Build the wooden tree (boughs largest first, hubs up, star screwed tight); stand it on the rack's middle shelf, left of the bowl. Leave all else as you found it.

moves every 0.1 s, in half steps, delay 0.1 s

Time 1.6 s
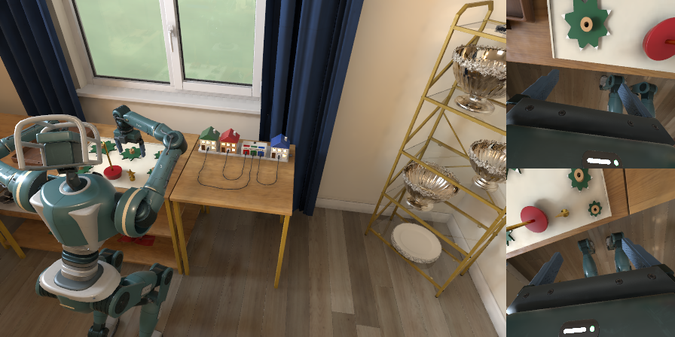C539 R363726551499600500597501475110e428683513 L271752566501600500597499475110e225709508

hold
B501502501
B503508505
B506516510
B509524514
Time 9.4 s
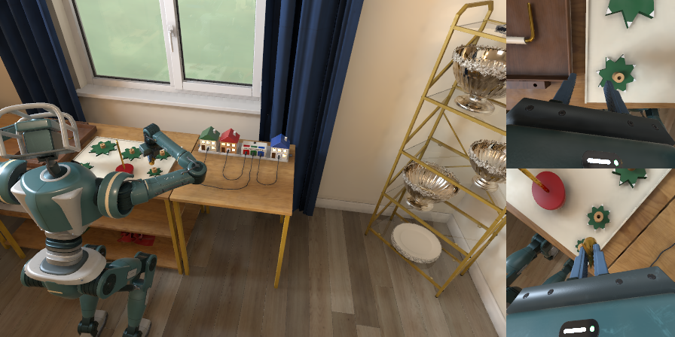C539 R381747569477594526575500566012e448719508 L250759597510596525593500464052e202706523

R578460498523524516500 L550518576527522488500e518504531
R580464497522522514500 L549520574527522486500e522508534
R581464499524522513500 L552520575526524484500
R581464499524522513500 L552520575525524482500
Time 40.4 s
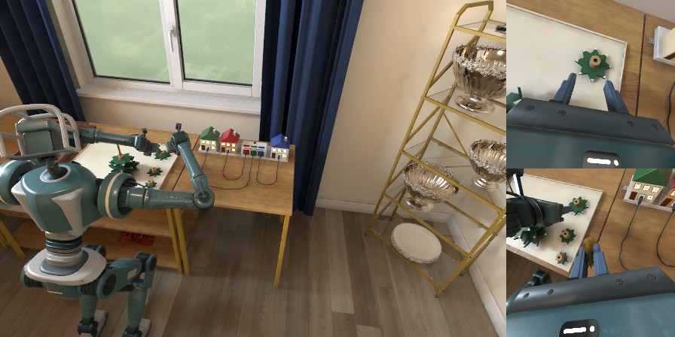C539 R414731568474574562592500539012e459726474 L371767612505574568600500493052e299708555

L505516526
L500506511500500500500
hold
hold
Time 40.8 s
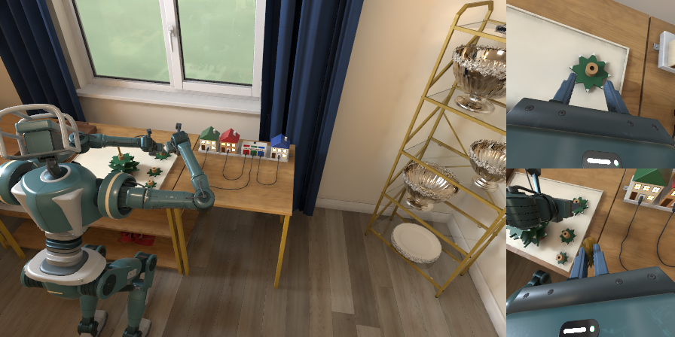C539 R413731568473574562592500540012e459726474 L373771618503573568600500495052e304714553

hold
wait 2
L502514514500500500492
L504526529
L506534537
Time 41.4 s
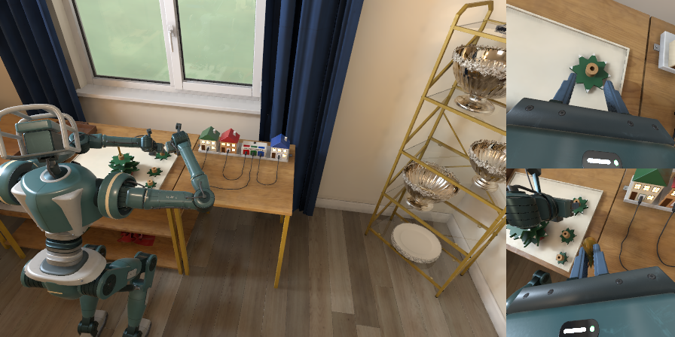C539 R414731568473574562592500540012e459726474 L373772620503573568600500495048e305715553

L505532535
L505528531
L504524524
L502514514e518526481
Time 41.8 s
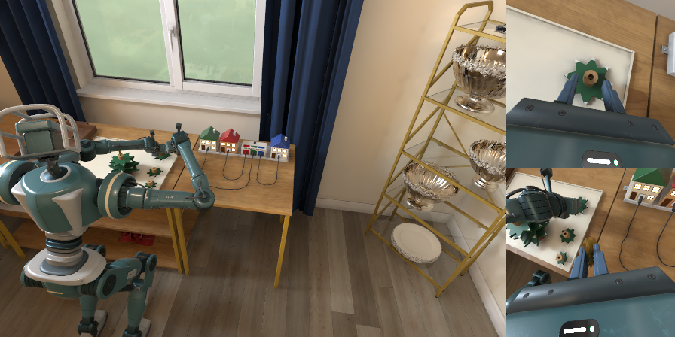C539 R414731568474574562592500539012e459726474 L374779627503574568600500495044e312723548

L500506504
hold
L500500500502500499474
hold
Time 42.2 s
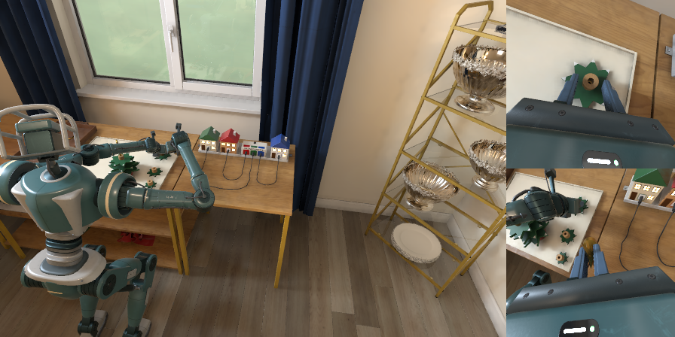C539 R413731568473574562592500540012e459726474 L374781629503574568600500495044e315726546

hold
hold
hold
hold
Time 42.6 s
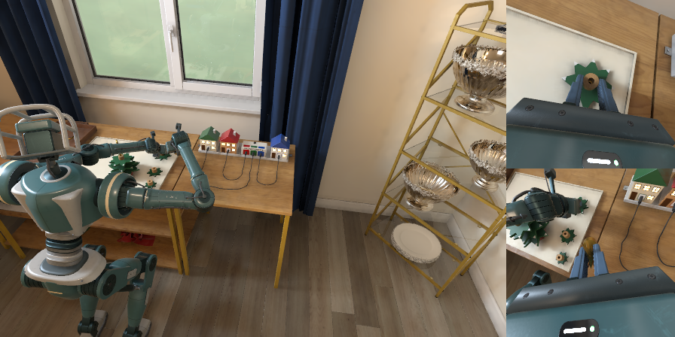C539 R414731568473574562592500540012e459726474 L374781628503573568600500495027e314726547

L502496499
L507476497
L513452494
L519438489500504500500
L526436484500506500500
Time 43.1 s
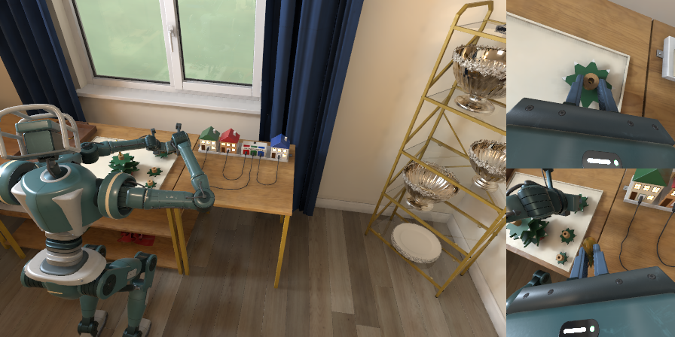C539 R414731568473574562592500540012e459726474 L376775628504573568600500495027e314724547

L527434481500508500500e500482504
L521422478500514500500e478482519
Re501498497 L506406475500520500500e449466534
L485394472500524500500e421450544
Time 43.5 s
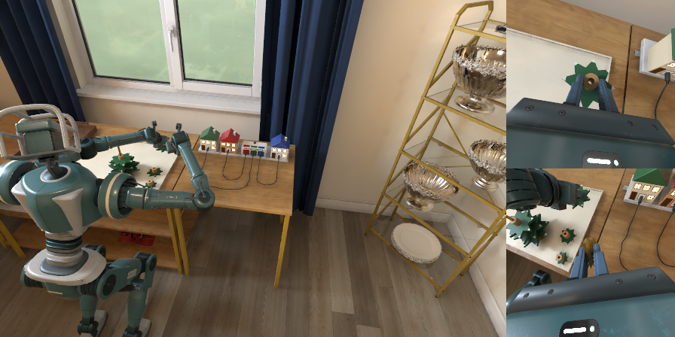C539 R414731568473574562592500540012e459726474 L381759624509573568599500487027e312719549

L466402465498524501500
L450408463498524501500
L443418460498524501500
L434426455498524501500
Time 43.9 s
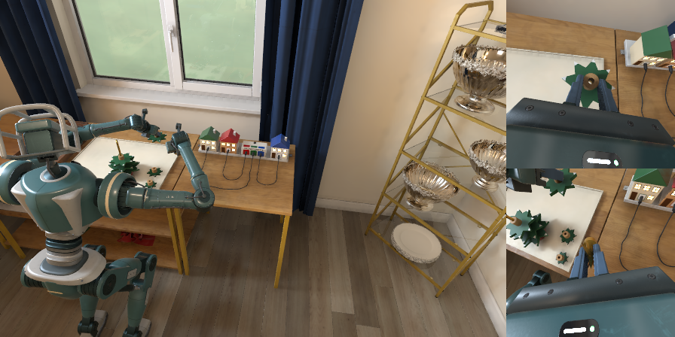C539 R414731568473574562592500540012e459725474 L373738616521573565595500470027e294709557

L428436451498524501500e395470515
L422444448498524501500
L419452442498524501500
L417462437498526501500
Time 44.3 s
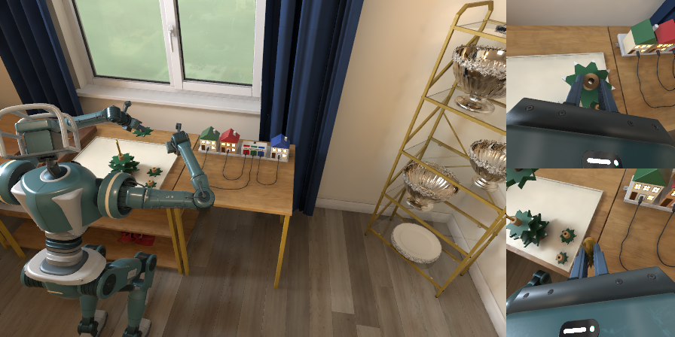C539 R414731568473574562592500540012e459725474 L358724606532573561589500454027e273703561

L417472432498526501500
L418486430498524501500
L423500427498522501500e403510476
L437514438498516501500e423508475
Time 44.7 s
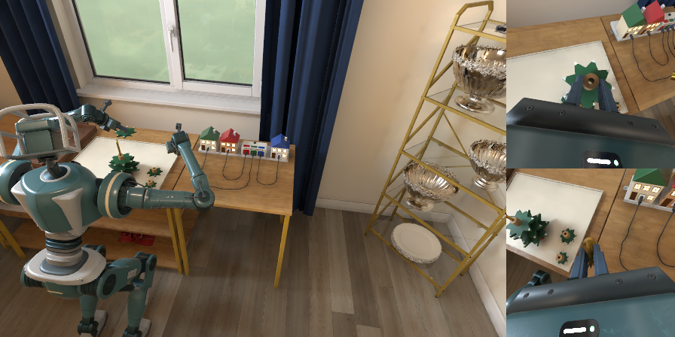C539 R414731568473574562592500540012e459725474 L341718592542572555579500439027e251704559

L458522455
L480520476
hold
L500504500
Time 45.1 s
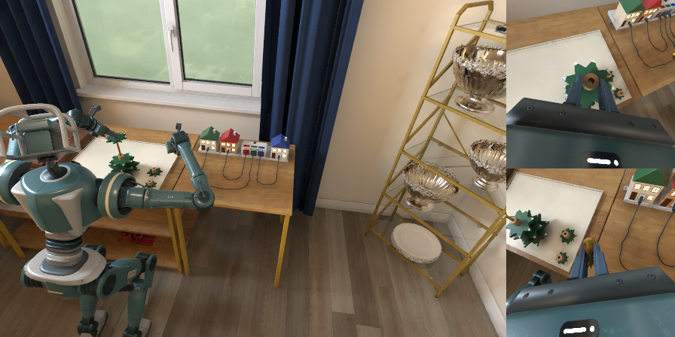C539 R414731568473574562592500540012e459725474 L333721584545573552576500435027e239706555

L501502502498500501500
hold
L500500500
hold
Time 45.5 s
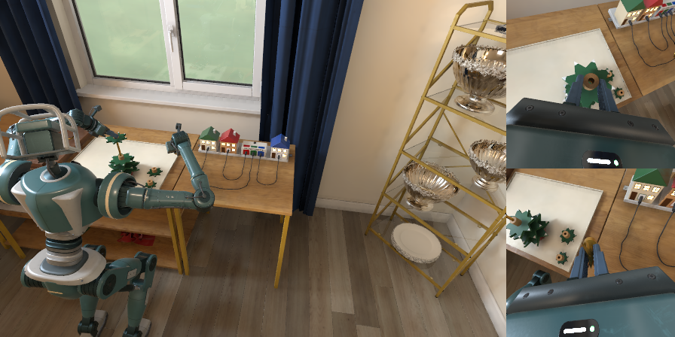C539 R414731568473574562592500540012e459725474 L333722584545573551576500435027e239706555

hold
L498502501
L496506502
L495508502
L496510502
L500510500
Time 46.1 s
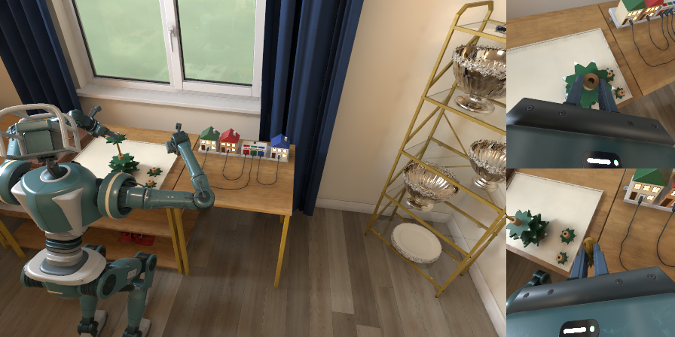C539 R414731568473574562592500540012e459725474 L333723584545573551576500435027e238706555

L500510500
L500510500
L500510500
L500510500
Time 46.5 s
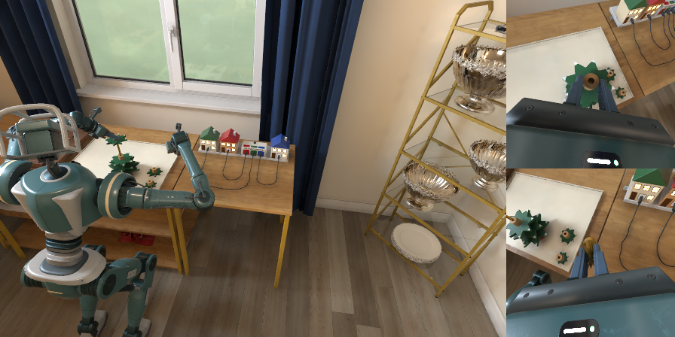C539 R414731568473574562592500540012e459725474 L333725585544573551576500435027e238708555

L500510500
L500510500
L500510500
L500508500
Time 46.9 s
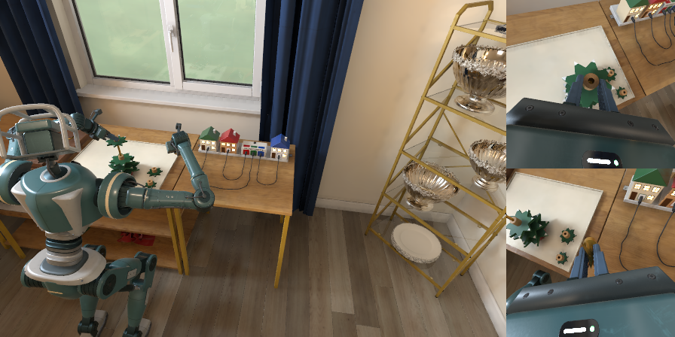C539 R414731568473574562592500540012e459725474 L333727585545573552576500435027e237709555

hold
hold
hold
L500518500
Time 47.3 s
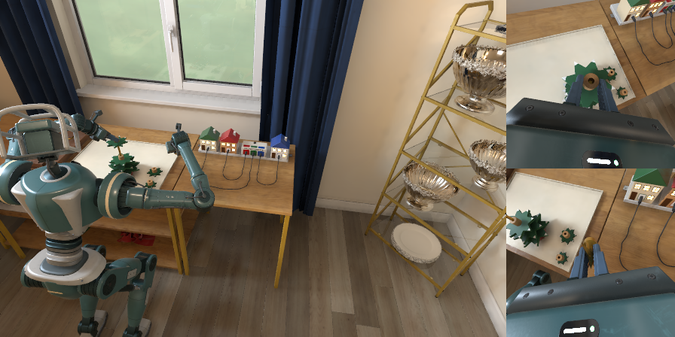C539 R414731568473574562592500540012e459725474 L333728585544573551576500435027e237709555

L500540500
L500564500
L502570499
L500566500
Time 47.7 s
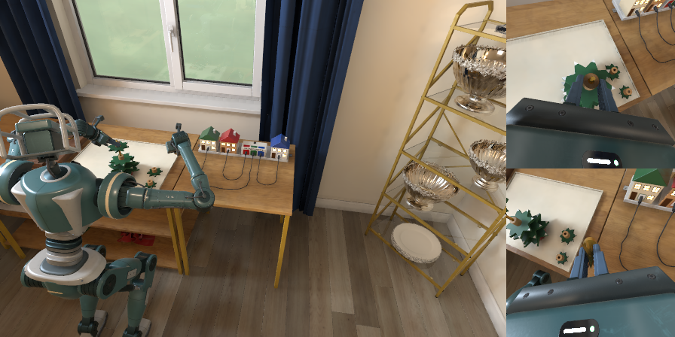C539 R414731568473574562592500540012e459725474 L333737585544573551576500435027e236713555

L500554500
L500540500
L500526500500500500514
L500514500
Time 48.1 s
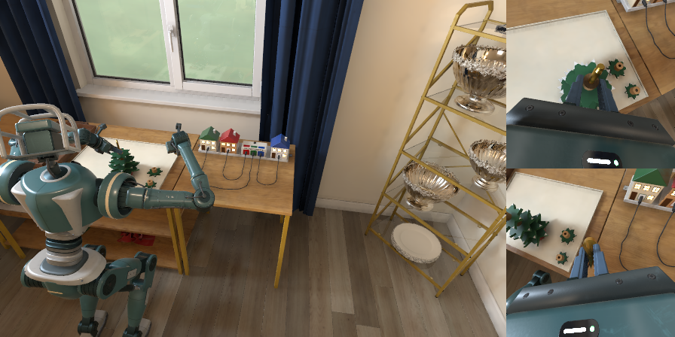C539 R414731568473574562592500540012e459725474 L333748585544573552576500435027e235720554

hold
hold
L499498498500500500511
L494486487500498500500
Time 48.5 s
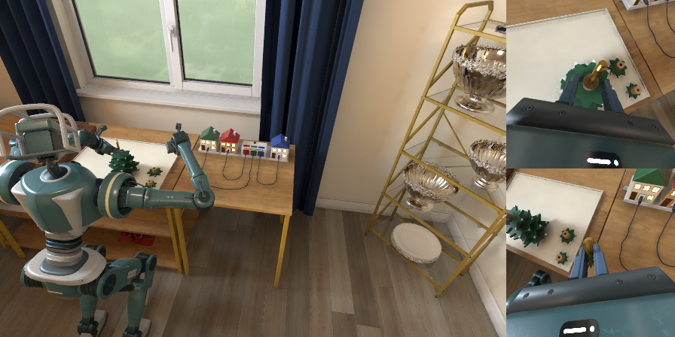C539 R414731568473574562592500540012e459725474 L333749585544573552576500435045e235721554

L491472471500494500500e498478501
L505466447500484500500e524470513
L524472432500474500500
L549486434500470500500
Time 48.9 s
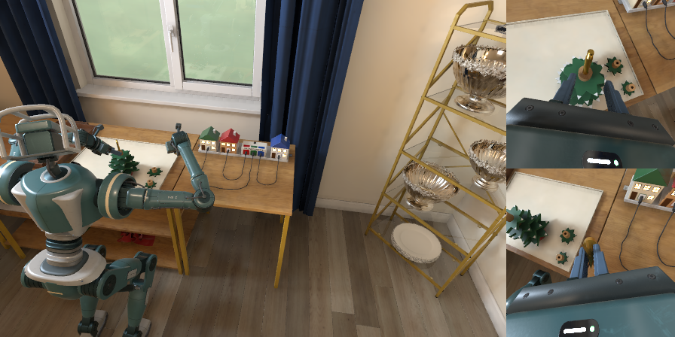C539 R413731568474574562592500540012e459726475 L333744577540573555581500441052e236717555

L568504447500468500500
L582522467500468500500
L588532487500468500500
L582542507500468500500
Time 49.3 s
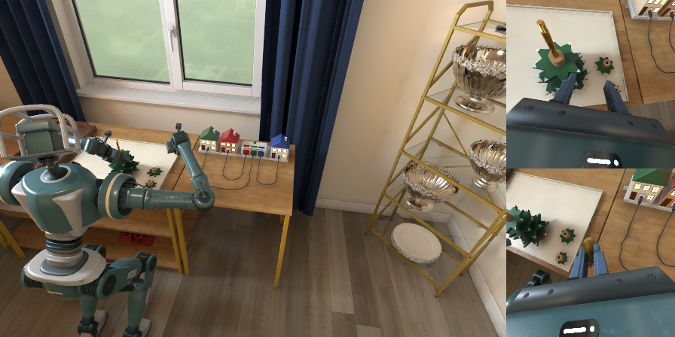C539 R414731568474574562592500539012e459726475 L348745568527573562592500461052e261715562

L577550520502468499500e604516493
L567558531502468499500e588522487
Re500498500 L560564536502468499500e581528481
L552574538500470500500e572538479
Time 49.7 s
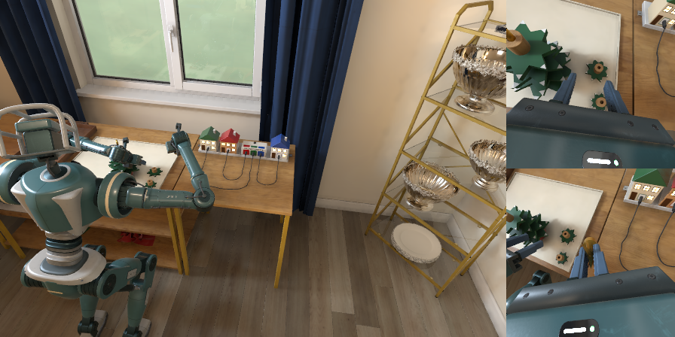C539 R414731568474574562592500539012e459725474 L363756572511573567599500484052e285718560

L544574535499474498500e566538477
L530556528499482498500
L518542520
L508524514
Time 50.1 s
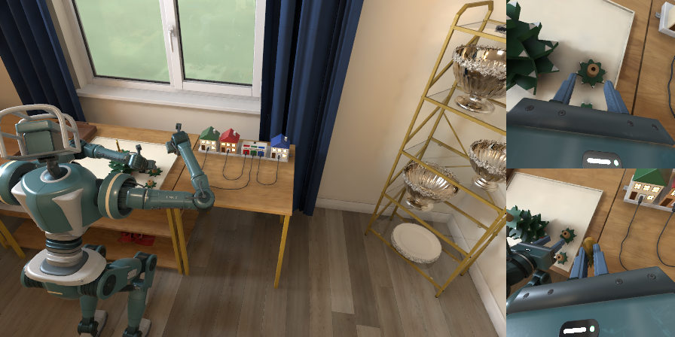C539 R414731568473574562592500540012e459726474 L371769578499573568600500501052e298725556

hold
L501500502500500500500
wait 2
L498500501
hold
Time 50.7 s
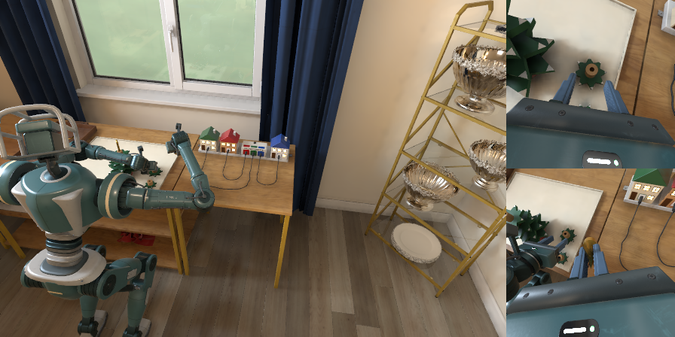C539 R414731568473574562592500540012e459726474 L372771579499573568600500501052e299726555

hold
hold
L501512513500500500492
L503524525
L501532532
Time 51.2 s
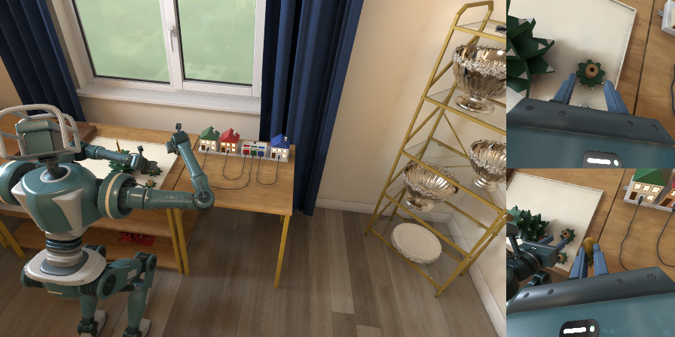C539 R414731568473574562592500540012e459726474 L372772580499573568600500501049e299727555

L501532530
L500530529
L500526524
L499514513
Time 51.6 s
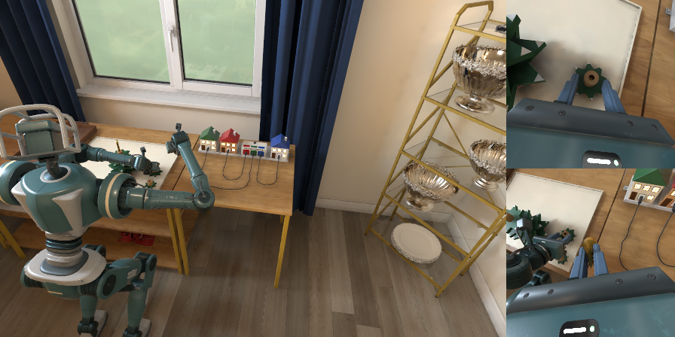C539 R414731568473574562592500540012e459726474 L372779587499573568600500501044e299730555

L500504504
hold
L502500499500500500474
hold
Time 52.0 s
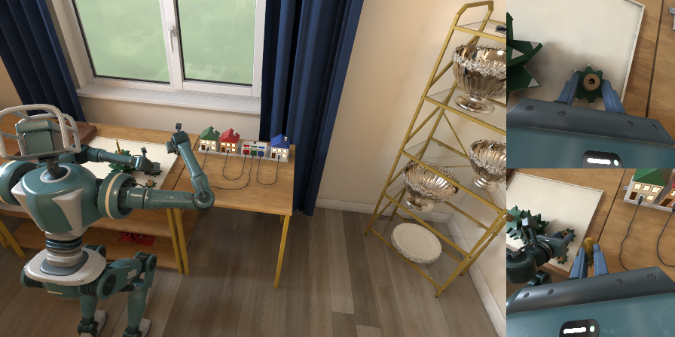C539 R414731568473574562592500540012e459726474 L372781588499573568600500501044e299731554

L500500500
hold
hold
hold
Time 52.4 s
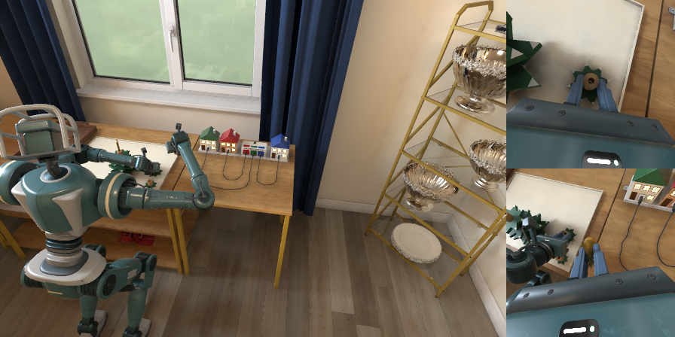C539 R414731568473574562592500540012e459726474 L372781588499573568600500501025e299731554

L500496500
L497478499
L493456499500502500490e489472509
L485430500500506500500e474458516
L478412501500514500500e459450521
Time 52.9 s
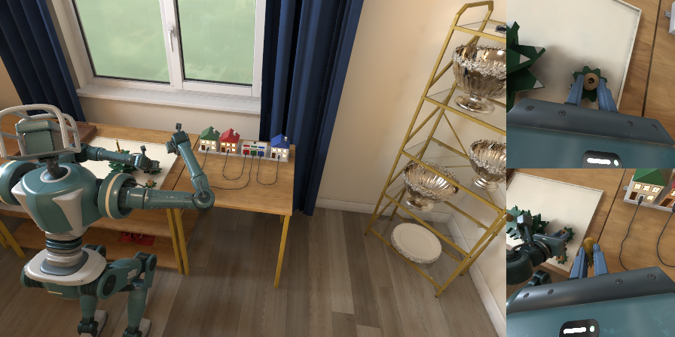C539 R414731568473574562592500540012e459726474 L372776588500573568600500500025e298728555

L474402501500520500500e446446522
L474404501500526500500
L474402501500528500500
L474402501500530500500
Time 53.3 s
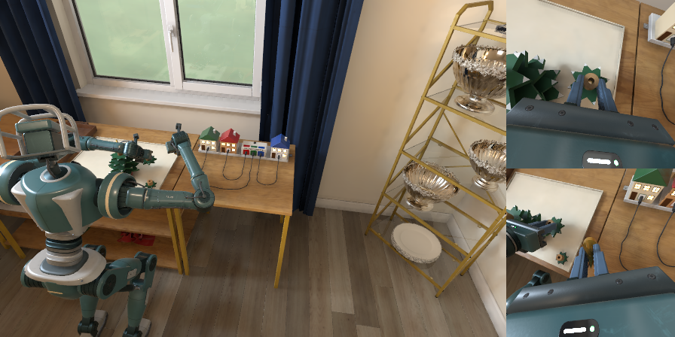C539 R414732568473574562592500540012e459725474 L367757588510573567599500486025e288718560

L475402498501530502500
L472404497501530502500e446452502
L465406496498530501500e438452499
L455412494498530501500
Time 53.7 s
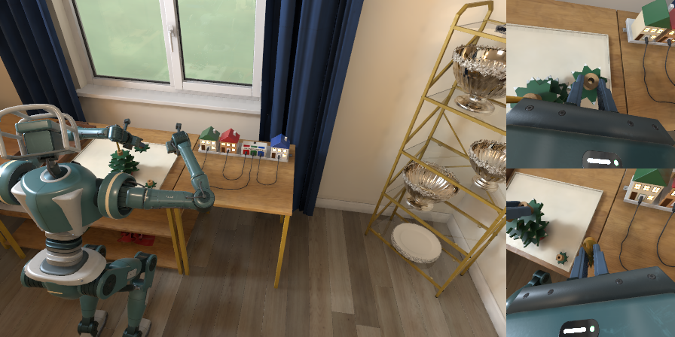C539 R414731568473574562592500540012e459725474 L361736588524573564594500465025e275708561

L439430490500530500500
L423446489500530500500
L412472489500528500500
L412494489498526501500
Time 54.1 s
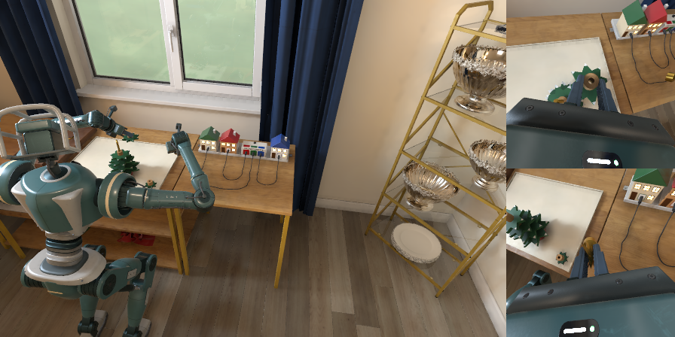C539 R414731568473574562592500540012e459725474 L349720586538573557584500445025e258704560

L429510493498518501500
L454516496
L479514498
L493506499500500500500
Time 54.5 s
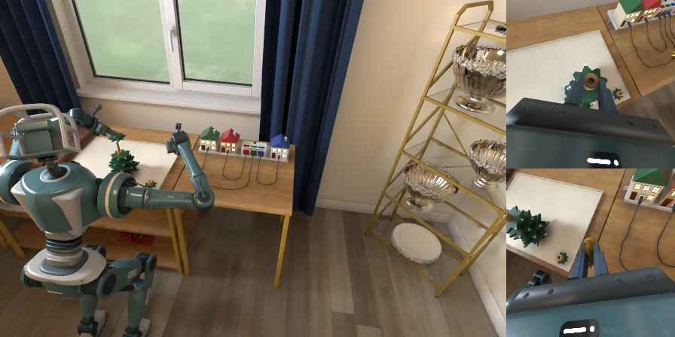C539 R413731568473574562592500540012e459725474 L334721585545573552576500435025e240709556

hold
hold
hold
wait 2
L500502500
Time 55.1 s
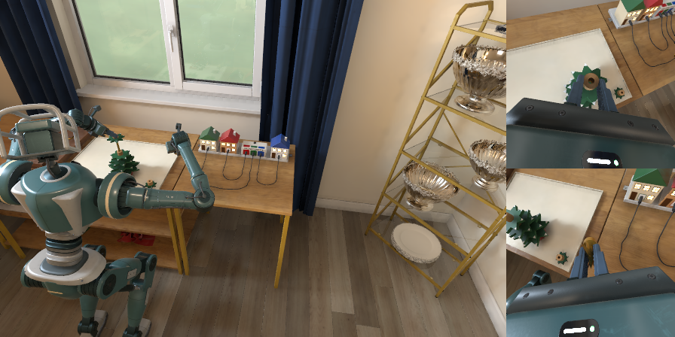C539 R414731568473574562592500540012e459725474 L333722584545573551576500435025e239709556

L498506501
L496508502
L498510501
L500510500
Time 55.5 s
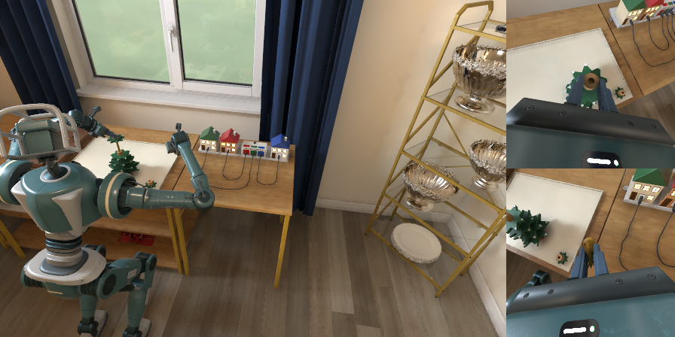C539 R414731568473574562592500540012e459725474 L332723585545573552576500435025e239710556

L500510500
L500510500
L500510500
L500510500
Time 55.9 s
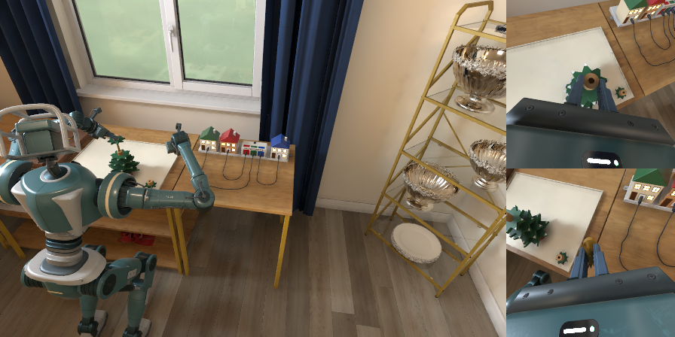C539 R414731568473574562592500540012e459725474 L333725585545573552576500435025e238711556

L500510500
L500510500
L500510500
L499508498
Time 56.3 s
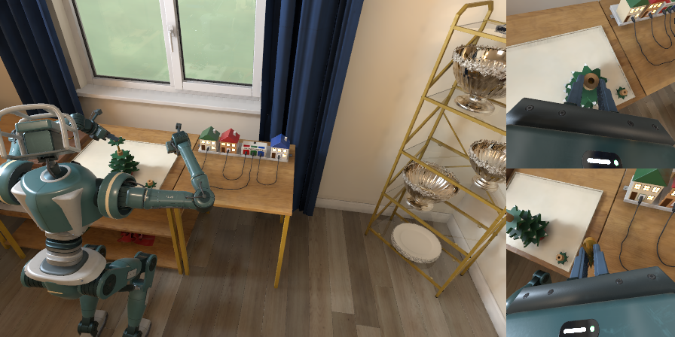C539 R414731568473574562592500540012e459725474 L333727585545573552576500435025e238712556

hold
hold
L500520500
L500542500
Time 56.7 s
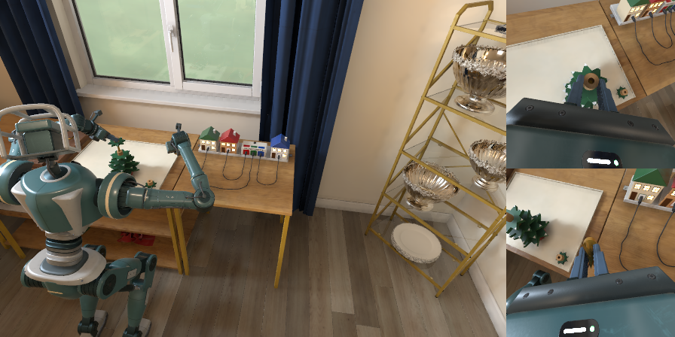C539 R414731568473574562592500540012e459725474 L333728585545573552576500435025e238713556

L501552502e489522496
L501550502
L500540500
L500530500500500500516
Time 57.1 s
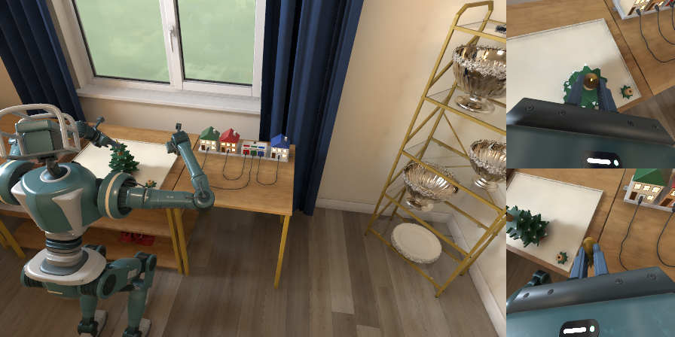C539 R414731568473574562592500540012e459725474 L333739585544573552576500435025e237717555

L500516500
hold
hold
L498496496500500500511
